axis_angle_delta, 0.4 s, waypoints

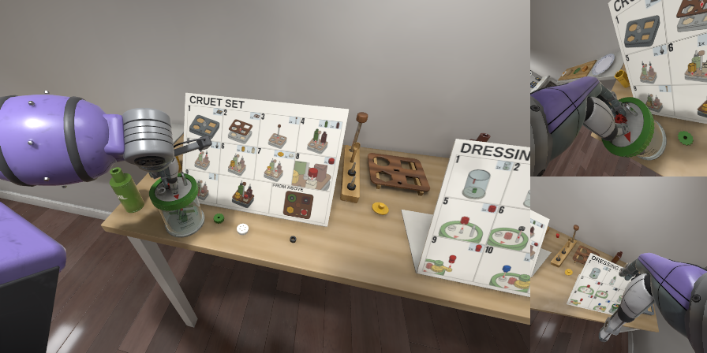R 415 -222 1326, 0 0 -100, 100 0 0, 96, tips 15 -12 123, 21 106 124, 4 106 125, -13 107 122. L 351 419 1038, 0 3 -100, -53 -85 -3, 12, tips 16 -32 124, 24 -59 125, 5 -58 124, -10 -43 56. Base. Head 28 42. Camera 98 39 1425, 66 35 -67, 47 -88 0

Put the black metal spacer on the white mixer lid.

right position: 0.0 0.0 0.0; rotation: 0.43 0.84 -0.32 0.2; thumb: 0.0 0.0 0.0
left position: 0.0 0.0 2.0; gripper: 3.1; thumb: -0.1 0.9 0.0; index: 0.0 -1.1 0.0; middle: 0.1 -1.2 0.1; ring: 0.0 0.3 0.8
base: 0.0 0.0 0.0
head: -0.1 -0.1
